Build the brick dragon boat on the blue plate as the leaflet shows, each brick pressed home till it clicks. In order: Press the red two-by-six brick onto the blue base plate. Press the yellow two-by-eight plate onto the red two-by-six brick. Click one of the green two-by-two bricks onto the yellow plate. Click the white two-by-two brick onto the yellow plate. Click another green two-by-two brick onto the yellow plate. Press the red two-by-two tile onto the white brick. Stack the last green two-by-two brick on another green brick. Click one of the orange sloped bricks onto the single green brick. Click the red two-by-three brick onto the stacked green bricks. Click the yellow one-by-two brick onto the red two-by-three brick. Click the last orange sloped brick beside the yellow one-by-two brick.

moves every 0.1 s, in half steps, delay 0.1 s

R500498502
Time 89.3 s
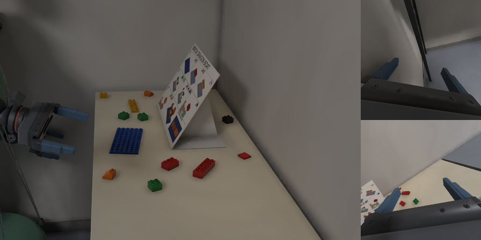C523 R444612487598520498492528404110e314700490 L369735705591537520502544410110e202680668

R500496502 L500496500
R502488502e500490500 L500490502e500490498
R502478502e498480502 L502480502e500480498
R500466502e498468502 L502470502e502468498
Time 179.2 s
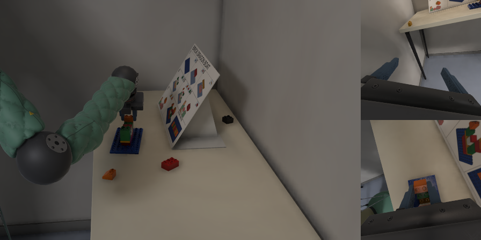C523 R458657615500585553600500500031e428616464 L345675660584537540522544413110e190619586

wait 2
R498500502500500500510
R498498502500502500519
R498496502
hold
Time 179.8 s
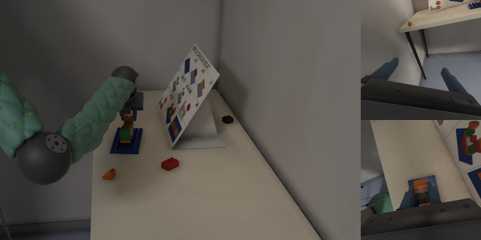C523 R458657615500585553600500500034e427616464 L345675660584537540522544413110e190620586

hold
R496492499
R498472500
R501450496500502500500
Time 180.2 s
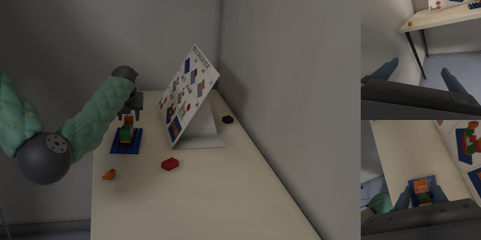C523 R458657615500585553600500500050e427616464 L345675660584537540522544413110e190619586

R517448471498512500500
R534462440496524499500
R547482419496530499500
R549500411498532502500
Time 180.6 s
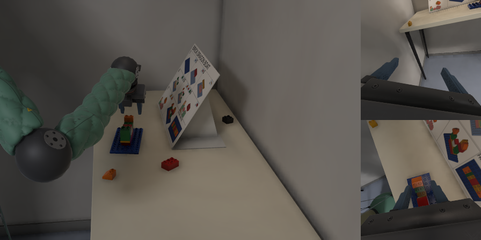C523 R462648608505585552600500491050e428611459 L345675660584537540522544413110e190619586

R552510407498532502500
R552512409496532499500
R552516409496532499500
R552516409496532501500
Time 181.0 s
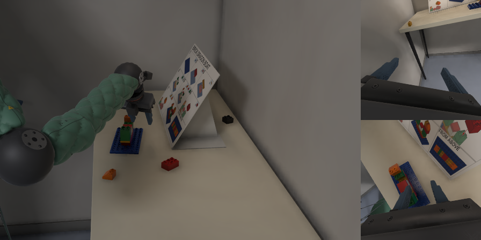C523 R471649591514586549596501471050e423605445 L345675659584537540522544413110e190619586

R552516407496532501500
R552514409496532501500
R549514411498530502500
R543512418498528502500
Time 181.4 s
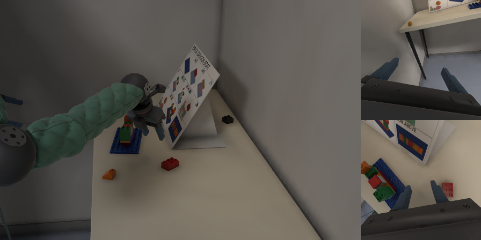C523 R484654569525588540585500447050e417598434 L345675660584537540522544413110e190619586

R537510428498524502500
R528506449498518500500
R515504471498510500500
hold
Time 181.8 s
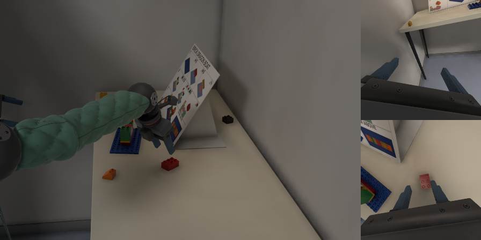C523 R493656554531589535574500433050e414593427 L345675659584537540522544413110e190620586

hold
hold
R505514507
R511532515500498500500
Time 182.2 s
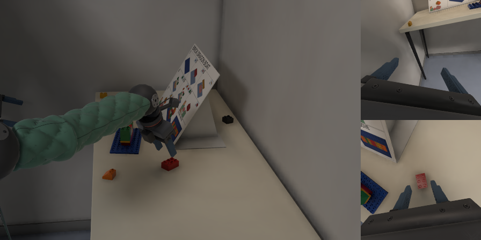C523 R494657553531589534573500432050e414593427 L345675660584537540522544413110e190620586

R514542520
R516544520500498500500
R512540517
R509528514e506516518
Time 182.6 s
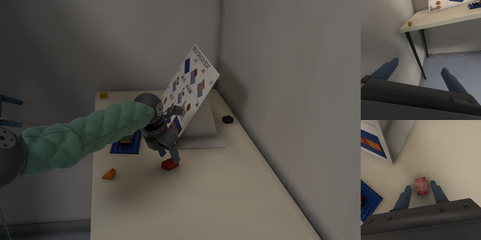C523 R497665556531589534574500433050e414599432 L345675660584537540522544413110e190620586

R505514507
R500504502
hold
hold
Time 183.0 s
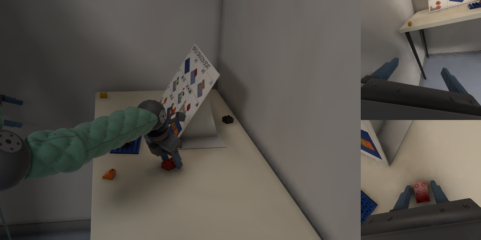C523 R498670558531589534574500433050e415601434 L345675660584537540522544413110e190619586

R498496502500500498460
R498496502500500498460
R498496500500500500460
R498496500500500500490
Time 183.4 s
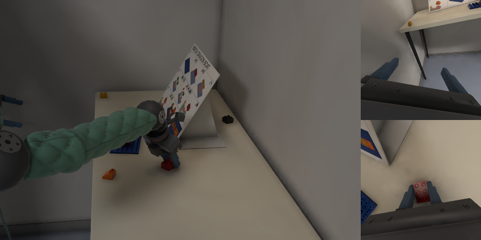C523 R498670558531589534574500433031e415601434 L345675660584537540522544413110e190619586

R498496502498500500490
R498496502498500500490
R498496502500500500500
hold
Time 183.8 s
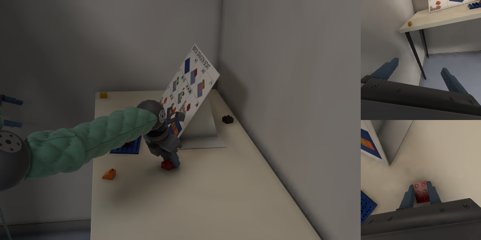C523 R498670558531589534574500433031e415601434 L345675660584537540522544413110e190619586

hold
hold
hold
R498472502
R496446501500498500500
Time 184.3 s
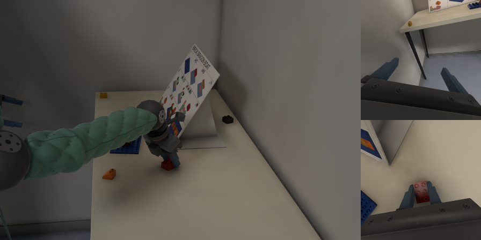C523 R498670558531589534574500433031e415601434 L345675660584537540522544413110e190619586

R490424506500486500500
R480414516500474500500
R465412527500468500500
R450422538500466500500
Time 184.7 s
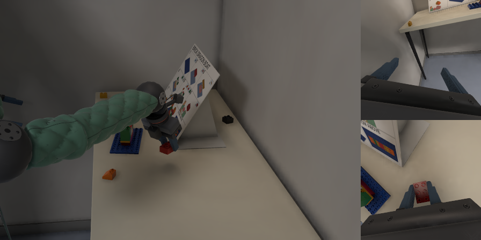C523 R496654560527589537582500443031e417595432 L345675660584537540522544413110e190619586

R436442547500466500500
R425456557500464500500
R418478561500466502500
R416488563502466500500
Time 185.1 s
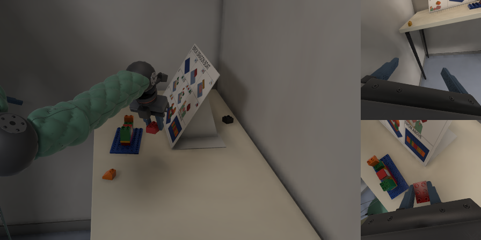C523 R482643570517589543594499465031e420592432 L345675660584537540522544413110e190619586

R416498561502466500500
R419502557500466500500
R426508553500468500500
R441516544500474500500
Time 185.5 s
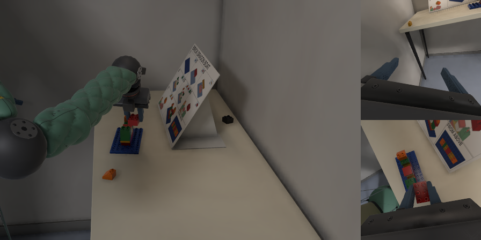C523 R467643582507589546599499487031e423597438 L345675660584537540522544413110e190619586

R461522528500484500500
R478526515
R491518504500498502500
hold
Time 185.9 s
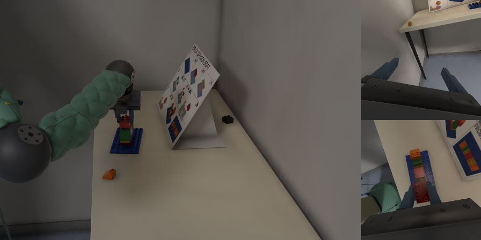C523 R458649588500589546600500500031e423602442 L345675660584537540522544413110e190619586

R498498500500500500500
R498498502
hold
hold
R500502502
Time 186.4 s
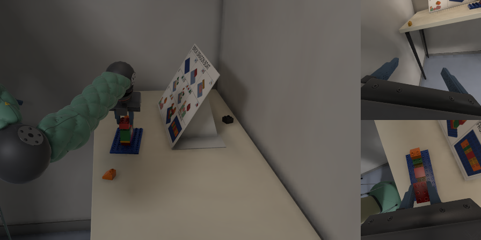C523 R458649588500589546600500500031e423602443 L345675660584537540522544413110e190619586

R500506502
R498508500
R496506499
R496508501
